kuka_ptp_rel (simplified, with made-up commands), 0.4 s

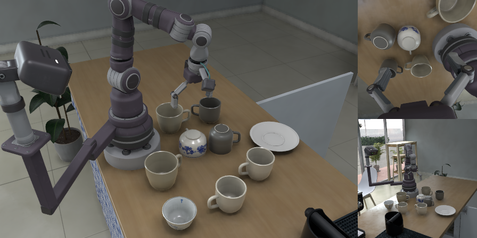R joints -68 1 -72 113 -21 74 -124, 179 22 204, -14 10 -99, -64 -77 1, 92. Camera 395 -651 654, -29 76 -58, 94 35 -1

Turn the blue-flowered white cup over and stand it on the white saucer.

PTP_REL {A1 10.70, A2 16.93, A3 9.45, A4 1.05, A5 -14.91, A6 -11.38, A7 -5.82}
